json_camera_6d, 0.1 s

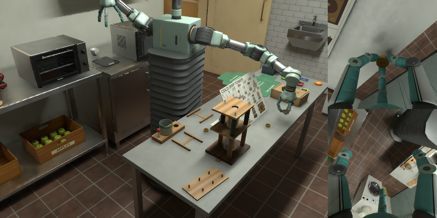R -330 -531 1683, 1 86 51, 84 27 -47, 142, tips 0 -82 147, 71 41 147, -71 41 147. L 773 13 1778, 1 86 51, 87 -25 42, 22, tips 0 20 145, 16 -9 146, -16 -10 145. Base. Camera 1001, -1 -86 -51
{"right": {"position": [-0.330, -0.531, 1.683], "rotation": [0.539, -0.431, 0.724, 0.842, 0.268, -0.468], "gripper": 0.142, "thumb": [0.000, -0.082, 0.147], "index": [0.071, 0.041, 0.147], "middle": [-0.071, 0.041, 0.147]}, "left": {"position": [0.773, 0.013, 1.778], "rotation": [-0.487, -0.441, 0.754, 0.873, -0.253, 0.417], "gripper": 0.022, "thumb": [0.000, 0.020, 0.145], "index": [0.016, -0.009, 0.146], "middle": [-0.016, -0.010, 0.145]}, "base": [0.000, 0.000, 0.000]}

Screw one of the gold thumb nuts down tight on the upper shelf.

{"right": {"position": [-0.330, -0.531, 1.683], "rotation": [0.539, -0.431, 0.723, 0.842, 0.267, -0.468], "gripper": 0.142, "thumb": [0.000, -0.082, 0.147], "index": [0.071, 0.041, 0.147], "middle": [-0.071, 0.041, 0.147]}, "left": {"position": [0.729, -0.003, 1.726], "rotation": [-0.517, -0.433, 0.738, 0.856, -0.268, 0.443], "gripper": 0.007, "thumb": [0.000, -0.007, 0.130], "index": [-0.017, 0.010, 0.119], "middle": [0.014, 0.010, 0.121]}, "base": [0.000, 0.000, 0.000]}
